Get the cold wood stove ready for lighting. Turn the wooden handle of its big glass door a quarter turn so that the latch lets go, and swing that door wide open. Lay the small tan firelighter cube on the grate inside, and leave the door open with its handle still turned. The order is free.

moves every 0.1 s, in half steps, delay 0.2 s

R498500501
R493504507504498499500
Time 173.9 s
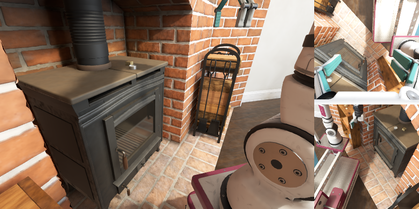C528 R556502391500600500526500403120e557448305

R487510519514496500492
R478518531524492500500
R468524542534488500493
R461532549540484501500
R459540553542482500492
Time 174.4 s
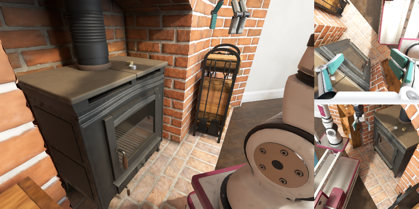C528 R553505396499599514530513406109e558447302

R452548554542480497500
R449554553541478495492
R447560550540474494500
R445568547537472491491
R444574542534470488500
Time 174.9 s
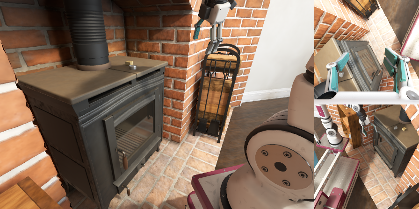C528 R541517410495587549547545424090e561448297

R440582540531468488491
R454566528522474489500
R472542512513484494500
R486520505506492498500
R488516504503494498500
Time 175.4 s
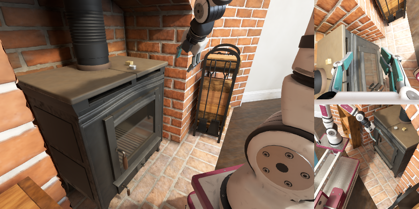C528 R528536420488573567568555452072e554448305

R489516505502496496500
R491516504504496495500
R489516505505494497500
R490516507503494498500
R492516506503496498500
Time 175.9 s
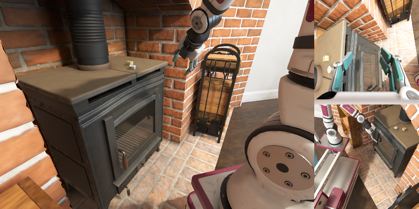C528 R525540421487571569572555458072e552448308

R489518505503496498500
R488522504502494496500e475502506
R489520505502494496500e464504501
R482526506505490494491e440508501
R466554507509480489500e388522515
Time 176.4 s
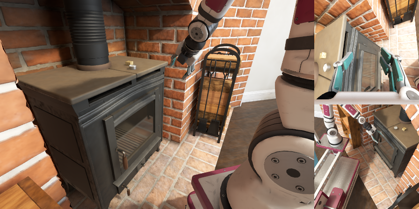C528 R523544422485570570575554462072e548449312

R453578509514470482484e355540534
R449592507515466477500e348560544
R448598500514464478500
R448600493511462477500
R452602485509462479500
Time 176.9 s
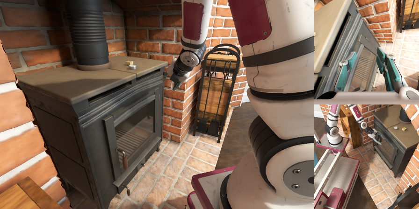C528 R512563423477565573589545488054e517457319

R452600478509462479500
R455596471508462480497
R456594465508460480500
R458592461508458480500
R460586455508458484500
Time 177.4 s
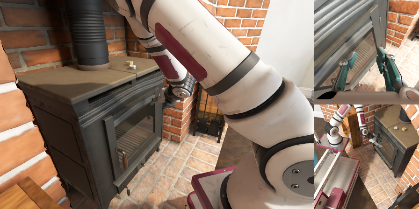C528 R499590417464564568593525525051e486483330

R463580448508458487500
R464576442506458488500
R467570440506458491500
R474564435507456493500
R476558431507456495500
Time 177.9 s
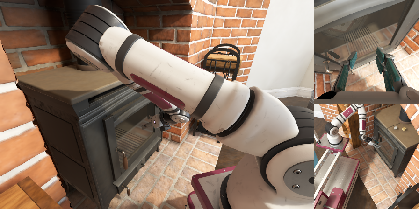C528 R489612402449566555578509562051e471509332

R477552426507454500500
R478546425508454501500
R482538427507458503500
R485528434505462504500
R490518448502472503500
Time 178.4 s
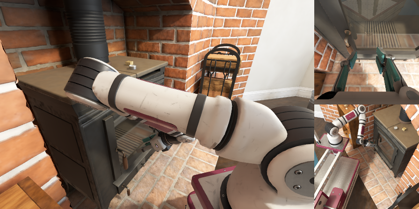C528 R484625384432564537549502587051e464532332

R494512467501482504500
R497506485500490503500
hold
hold
hold
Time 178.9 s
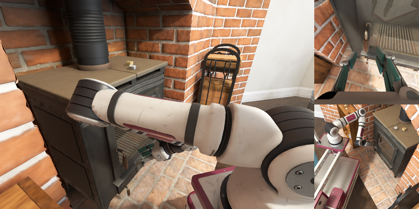C528 R482630372424561523528500596051e462543331

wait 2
R498502501
hold
R498502501
hold
R498502501
R494504502
R479516505
R463528509500500500497e497498490
R446540514e495496486
R436546516
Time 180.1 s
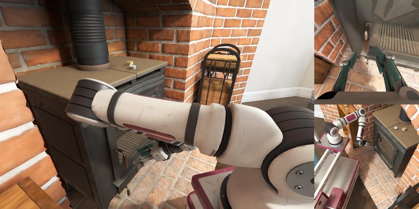C528 R479631373424561522528500596051e462543330

R442544514
R450540513
R459532512
R471524508502502499497
R486514505502502499497
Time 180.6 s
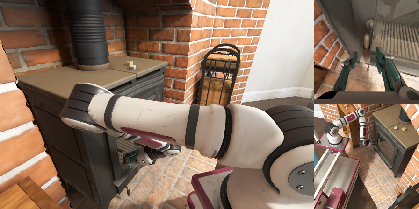C528 R466641376423560522528500596048e461544326

R496506501500500500497
hold
R500500500499500498472
hold
R498502501
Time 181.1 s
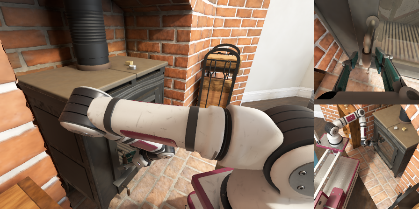C528 R461645378423560523528500596045e461546326

hold
R498504501500500500500
R498504501500500500494
hold
hold
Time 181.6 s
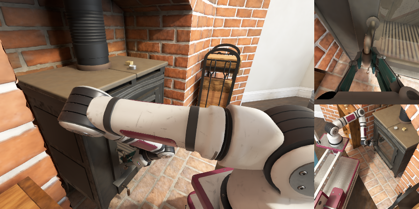C528 R461645378424561523528500596022e460545325

R498502497491506504500
R493502490480512507500
R490502485470520509500
R487500482462524512500
R488498479458526513500
R488496479455526512500
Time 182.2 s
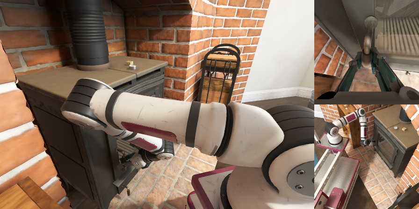C528 R459645375422559521538517591022e461542328

R488492479455526512500
R488490479456524511500
R488488479456524511500e524462537
R489486481456524511500
R489484481455524510500
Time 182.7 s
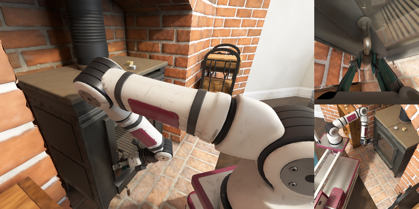C528 R456642370420558516553556564022e466533338

R487482482454522508500
R488478484455522510500
R491476484454522508500
R492474486453520506500
R492472489455520505500
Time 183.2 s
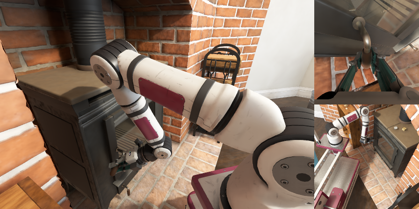C528 R454637366417555510556580522022e473524347

R494472492456518504500
R495472493458516503500
R498478497467512502500
R496484498478508501500
R497492500489504498500
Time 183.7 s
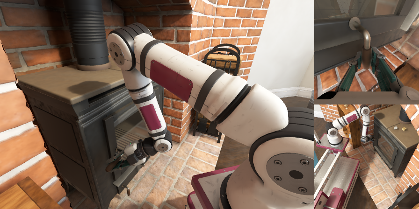C528 R453630364415553501552582477022e482514355

R497496500
hold
hold
R513498494501498502500
R533498484503494500500
R555498478504490499500
